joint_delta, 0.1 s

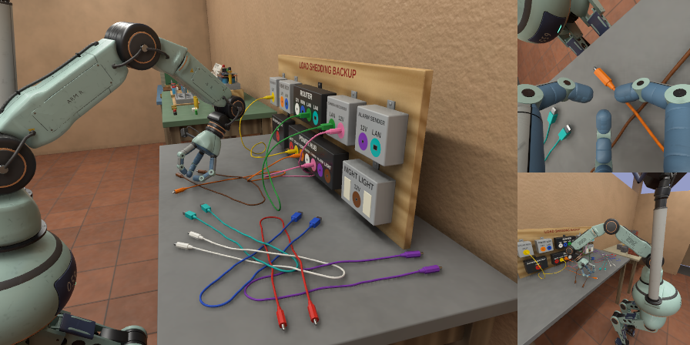R joints -30 42 78 -1 92 6, 341 227 42, -60 -28 -75, 67 32 -67, 27, tips 0 -21 132, 19 11 133, -19 11 133. Torso joints 171. Base. Camera 315 -790 424, 22 91 -35, 97 -25 -4

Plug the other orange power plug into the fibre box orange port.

R500498509501492505501t500500500i500500500m500500500
